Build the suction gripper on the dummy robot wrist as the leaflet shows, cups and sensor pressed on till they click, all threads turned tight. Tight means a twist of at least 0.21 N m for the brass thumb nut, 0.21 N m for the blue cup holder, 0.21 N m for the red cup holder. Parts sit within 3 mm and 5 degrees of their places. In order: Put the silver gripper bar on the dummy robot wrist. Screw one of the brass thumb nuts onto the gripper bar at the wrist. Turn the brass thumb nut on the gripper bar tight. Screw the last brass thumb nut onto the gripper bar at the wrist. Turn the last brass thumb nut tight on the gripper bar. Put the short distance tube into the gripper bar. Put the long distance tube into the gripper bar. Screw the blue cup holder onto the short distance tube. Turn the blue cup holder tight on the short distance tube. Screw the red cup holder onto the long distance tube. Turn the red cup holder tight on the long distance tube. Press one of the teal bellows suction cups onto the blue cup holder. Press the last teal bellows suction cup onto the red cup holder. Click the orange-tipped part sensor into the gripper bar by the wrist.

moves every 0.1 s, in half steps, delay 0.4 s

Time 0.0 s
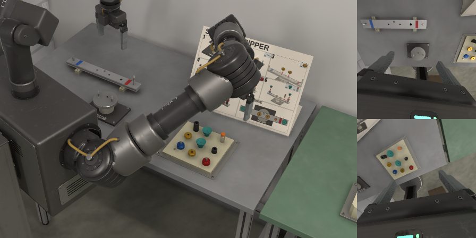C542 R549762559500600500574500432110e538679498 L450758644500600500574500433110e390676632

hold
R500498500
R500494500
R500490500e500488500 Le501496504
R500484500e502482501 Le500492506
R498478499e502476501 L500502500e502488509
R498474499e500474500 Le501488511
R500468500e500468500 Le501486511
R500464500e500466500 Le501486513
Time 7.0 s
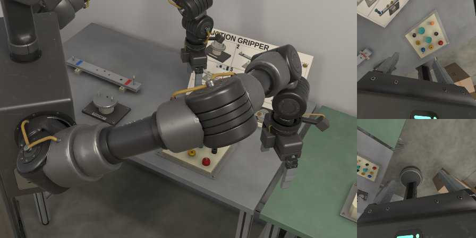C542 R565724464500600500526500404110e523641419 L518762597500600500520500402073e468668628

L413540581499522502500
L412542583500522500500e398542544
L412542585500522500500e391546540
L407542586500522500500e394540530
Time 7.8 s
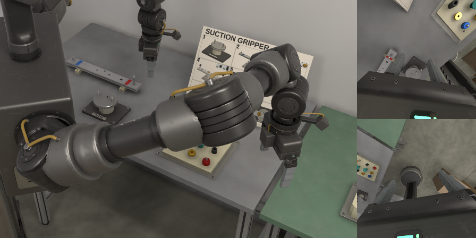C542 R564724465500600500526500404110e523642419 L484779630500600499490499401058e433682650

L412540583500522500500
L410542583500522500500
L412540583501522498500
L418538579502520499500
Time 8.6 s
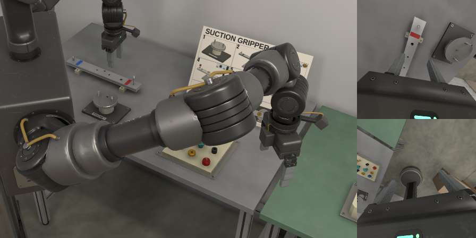C542 R564724465500600500526500404110e523641419 L447795665500600499460499408058e398693653

L495534505
L498520499
L500508500e501508498
Le495508496
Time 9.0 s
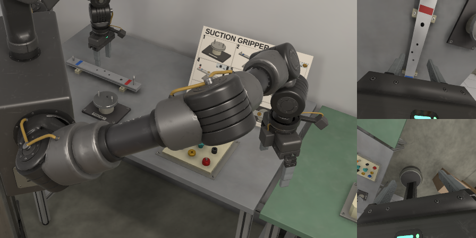C542 R564724465500600500526500404110e523641419 L435805677500600499451499413058e396695653

hold
hold
hold
hold
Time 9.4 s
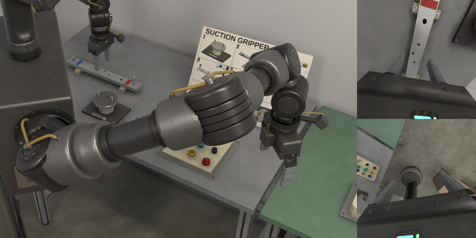C542 R564724465500600500526500404110e523641419 L435809677500600499451500413058e398696653

hold
L501518498
L501536498
L500546500500502500500
L502544501
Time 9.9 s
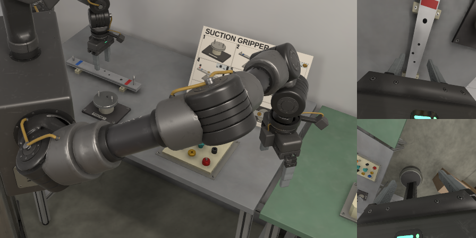C542 R564724465500600500526500404110e523641419 L435809677500600500451500413058e397697653

L500536500
L500526500
L498512499
hold
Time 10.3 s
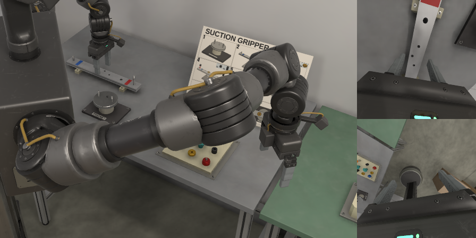C542 R564724464500600500526500404110e523641419 L435814677500600499450499413058e401699653

L498500499
L500500500500500500460
L500500500500500500460
L500500500500500500460
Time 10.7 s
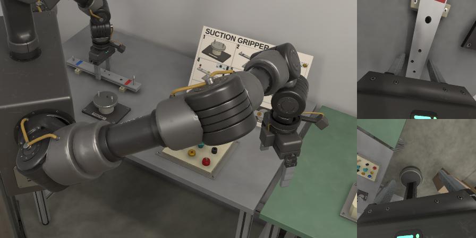C542 R564724465500600500526500404110e523641419 L435820677500600499450500413058e404702653

L500500500500500500460
hold
hold
hold
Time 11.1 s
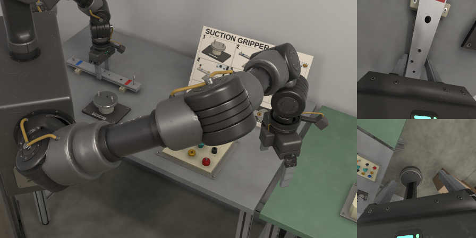C542 R564724465500600500526500404110e523641419 L435820677500600499450500413040e404702653

L500472500
L500444500
L501418498
L500404494
L502404478
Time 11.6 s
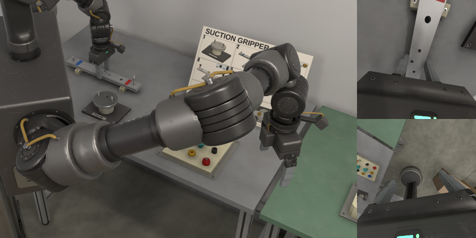C542 R564724465500600500526500404110e523641419 L435820677500600499450500413040e403701653

L507414460
L513440437
L516462419500500500500
L517482409
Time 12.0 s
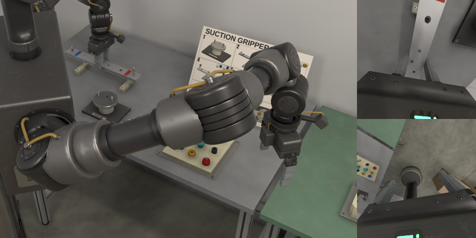C542 R564724465500600500526500404110e523641419 L435804677500600500450500413040e392694652

L516492405
L517496401
L517496403
L516496405
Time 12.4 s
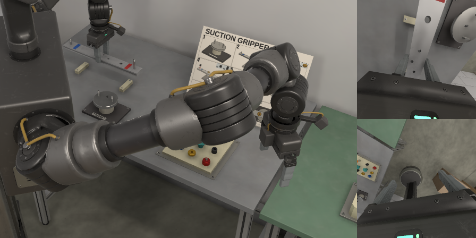C542 R564724465500600500526500404110e523641419 L437793663500600500450500413040e387692651

L516498405
L514506415
L512514429e548510507
L507528454e540508505
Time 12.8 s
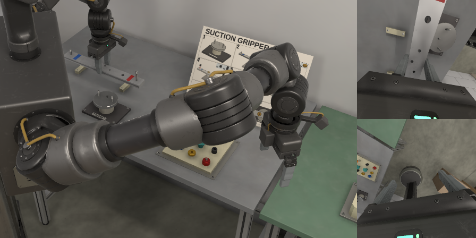C542 R564724465500600500526500404110e523641419 L440793646500600500450500413040e388693651

L503532480e529508502
L499524496e515506500
hold
hold
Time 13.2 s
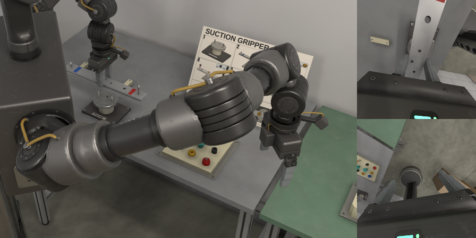C542 R564724465500600500526500404110e523641419 L443795629500600500450500413040e397695653

L499496498
hold
L501500498
L500504500
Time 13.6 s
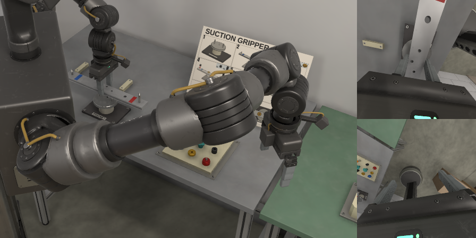C542 R564724465500600500526500404110e523641419 L444800626500600500450500413040e401696653

L498510499
L498514499
L498520499
L498526499500498500500
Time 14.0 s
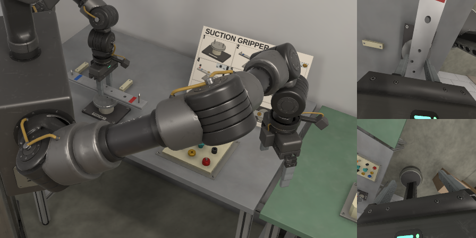C542 R564724465500600500526500404110e523641419 L443800626500600500450500413040e401696653

L501526498
L500522500
L500514500
hold
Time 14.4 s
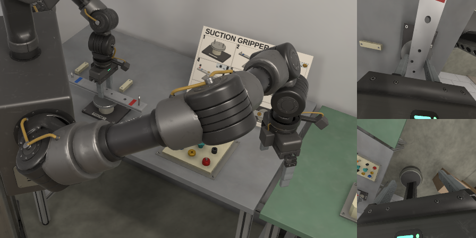C542 R564724465500600500526500404110e523641419 L443805626500600500450500413040e403698653

hold
hold
hold
L500502500500500500514
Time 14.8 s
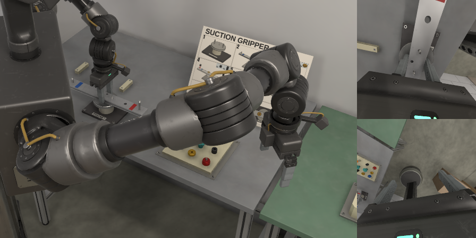C542 R564724465500600500526500404110e523641419 L443809626500600500451500413040e404699653

hold
hold
hold
hold
hold
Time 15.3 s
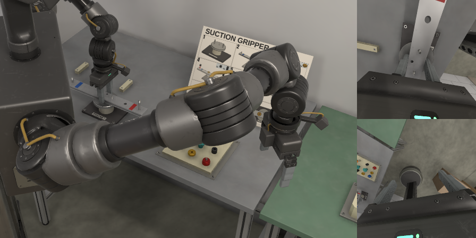C542 R564724465500600500526500404110e523641419 L443809626500600500451500413040e404699653

hold
hold
hold
L501476498
L505452497
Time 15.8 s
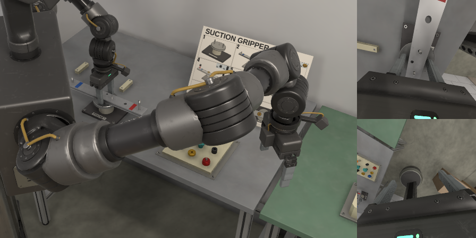C542 R564724465500600500526500404110e523641419 L443809626500600500451500413054e405699653

L522440489500496500500
L543444479500492500484
L572456464502488501500e581492502
L596472454501484502500e619496496
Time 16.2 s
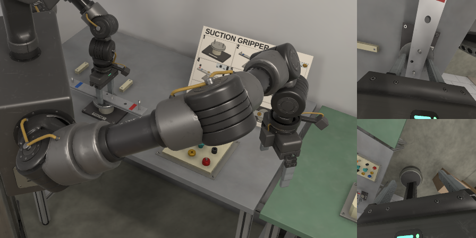C542 R564724465500600500526500404110e523641419 L443808626500600500451500413054e404699653

L612478448499482502500e634494488
L615480447500480500500
L615482447500480500500
L613486445500480500500
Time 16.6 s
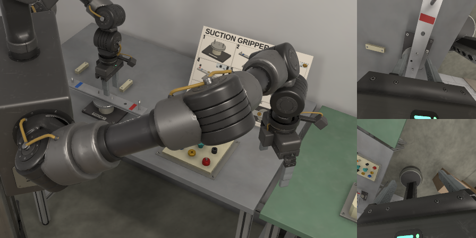C542 R564723465500600500526500404110e523641419 L451797622501600500455500411040e409696653

L611496446500482500500
L613508445500482500500
L613524447500480500500e607514439
L610534448501480498500e598518434
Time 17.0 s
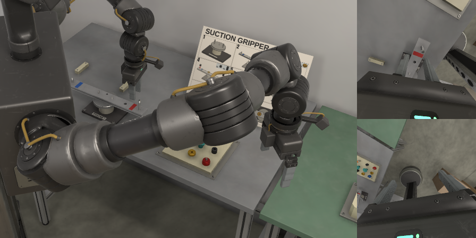C542 R565724465500600500526500404110e523641419 L475793611500600500468500405038e437695649

L600536453501482498500
L587534458501486498500
L565538468501490498500
L546542478501492498500
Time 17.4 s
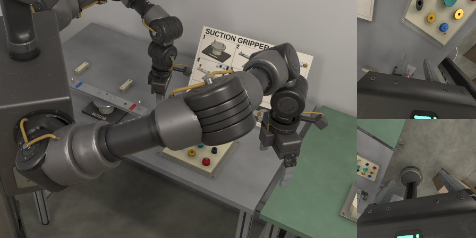C542 R564724465500600500526500404110e523641419 L498794600499600500482500402038e460697638

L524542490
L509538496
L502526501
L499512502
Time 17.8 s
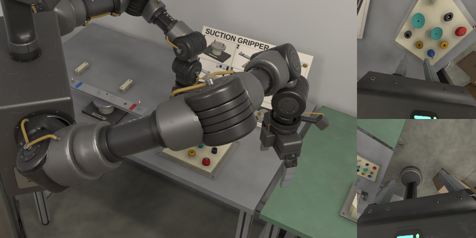C542 R564724464500600500526500404110e523641419 L517803590500600500493500400038e477705622

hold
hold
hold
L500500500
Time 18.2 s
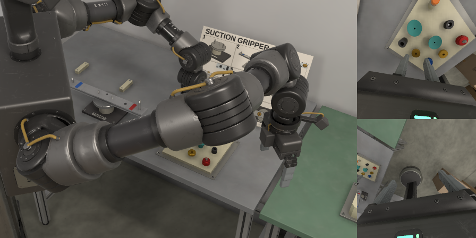C542 R564724465500600500526500404110e523641419 L520809589500600500494500400038e478708620

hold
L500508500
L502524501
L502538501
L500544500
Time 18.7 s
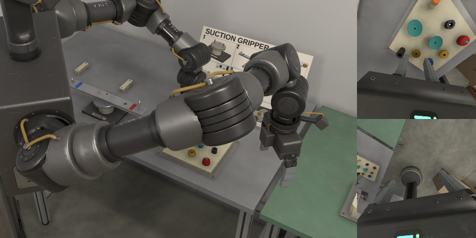C542 R564724464500600500526500404110e523641419 L520810589500600500494500400038e478709620

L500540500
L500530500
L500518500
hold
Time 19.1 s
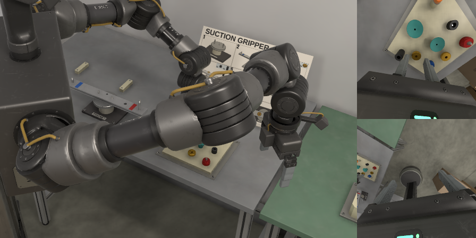C542 R564724464500600500526500404110e523641419 L520815590500600500494500400038e478713618

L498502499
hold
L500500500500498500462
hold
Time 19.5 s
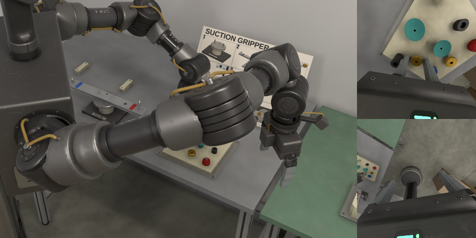C542 R564724465500600500526500404110e523641419 L520821590500600500494500400038e478716617

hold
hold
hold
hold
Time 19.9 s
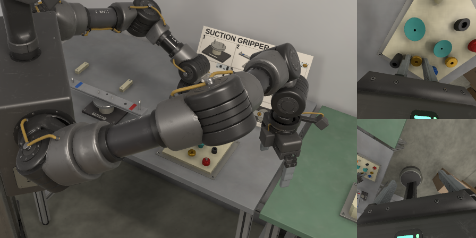C542 R564724465500600500526500404110e523641419 L520821590500600500495500400027e478716617

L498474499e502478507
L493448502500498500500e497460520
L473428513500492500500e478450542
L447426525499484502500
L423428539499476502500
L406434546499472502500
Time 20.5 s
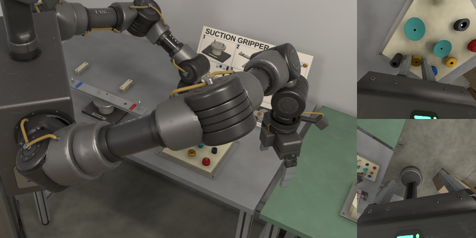C542 R564724465500600500526500404110e523641419 L520819590500600500495500400027e478715617

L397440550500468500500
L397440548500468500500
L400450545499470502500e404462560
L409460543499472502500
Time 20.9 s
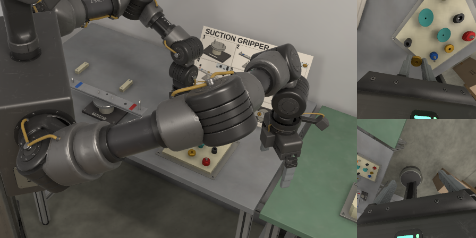C542 R564724464500600500526500404110e523641419 L511804594500600500505500400027e470705628

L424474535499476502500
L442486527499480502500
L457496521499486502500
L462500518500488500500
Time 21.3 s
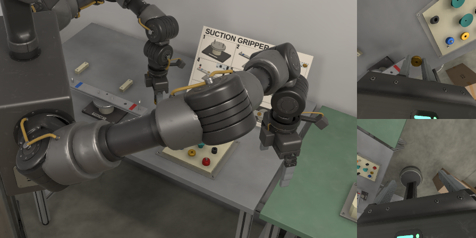C542 R564724465500600500526500404110e523641419 L488792605501600500529500404027e447697645

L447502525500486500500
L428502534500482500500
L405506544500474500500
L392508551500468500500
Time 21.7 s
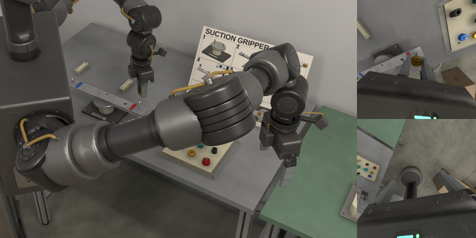C542 R564724465500600500526500404110e523641419 L477789610500600500540500409027e438696648

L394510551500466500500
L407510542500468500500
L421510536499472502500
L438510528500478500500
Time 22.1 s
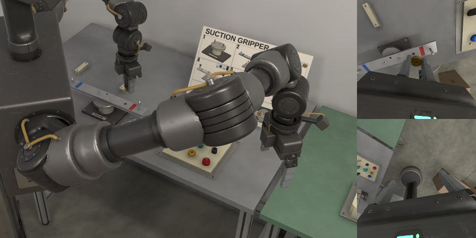C542 R564724464500600500526500404110e523641419 L461790618500600500555500416027e414696653

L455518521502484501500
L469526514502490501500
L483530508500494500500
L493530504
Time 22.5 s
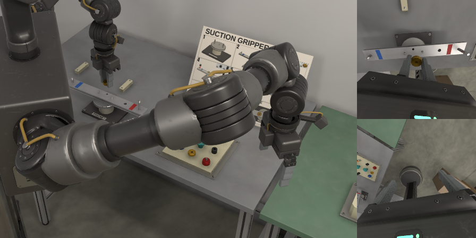C542 R564723465500600500526500404110e523641419 L444792626500600500570500429027e397695653

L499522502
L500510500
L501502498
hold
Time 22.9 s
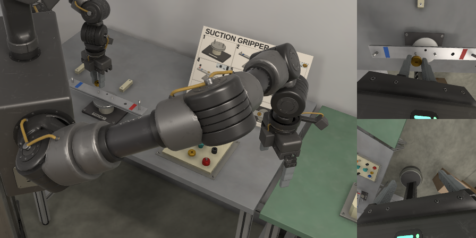C542 R564724465500600500526500404110e523641419 L437798630500600500576500435027e391695652

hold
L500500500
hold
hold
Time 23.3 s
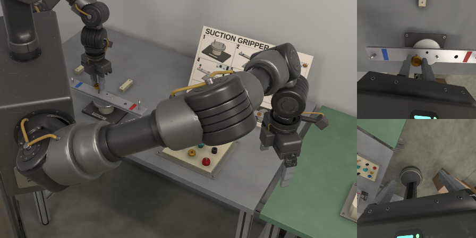C542 R564724465500600500526500404110e523641419 L437800630500600500576500435027e391695652

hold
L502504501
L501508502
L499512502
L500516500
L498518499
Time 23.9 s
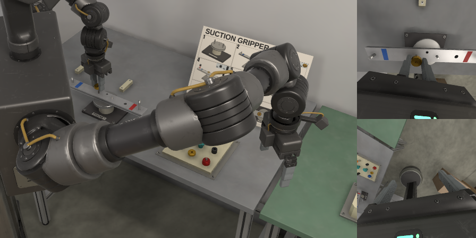C542 R564724465500600500526500404110e523641419 L437800630500600500576500435027e391695652

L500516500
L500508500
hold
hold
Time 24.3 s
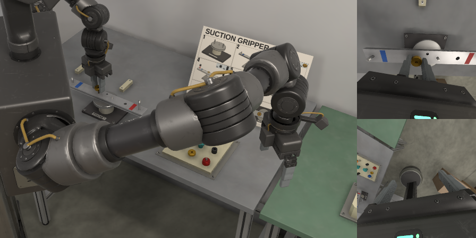C542 R564724465500600500526500404110e523641419 L437803630500600500576500435027e393696652

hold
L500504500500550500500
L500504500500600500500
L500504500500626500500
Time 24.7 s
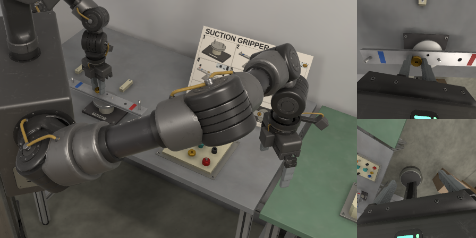C542 R564724464500600500526500404110e523641419 L437804630500600500576500435027e394696652

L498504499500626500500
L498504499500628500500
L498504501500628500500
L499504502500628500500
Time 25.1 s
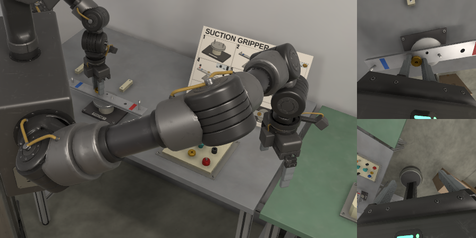C542 R564724464500600500526500404110e523641419 L437804630500600500541500409027e394696652

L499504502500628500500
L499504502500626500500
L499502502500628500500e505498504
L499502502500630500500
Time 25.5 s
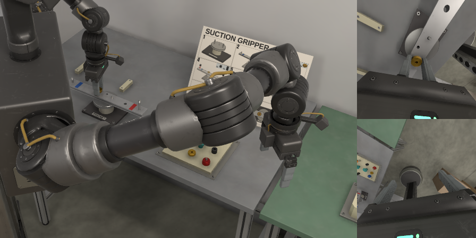C542 R564724464500600500526500404110e523641419 L437804630500600500454500411027e394697652

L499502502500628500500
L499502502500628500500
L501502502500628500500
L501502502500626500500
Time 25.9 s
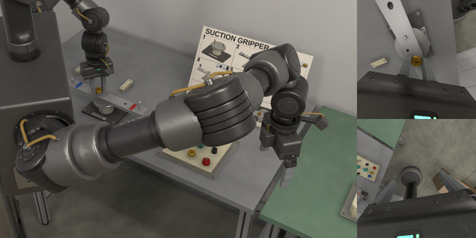C542 R564724464500600500526500404110e523641419 L437804630500600500405500470027e394697652

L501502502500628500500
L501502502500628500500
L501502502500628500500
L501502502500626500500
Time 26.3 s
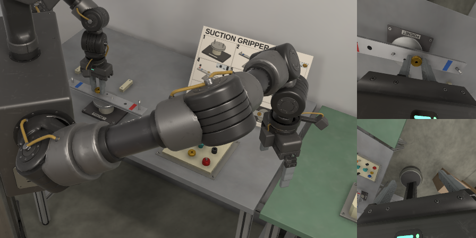C542 R564724464500600500526500404110e523641419 L436804630500600500424500565027e394696652

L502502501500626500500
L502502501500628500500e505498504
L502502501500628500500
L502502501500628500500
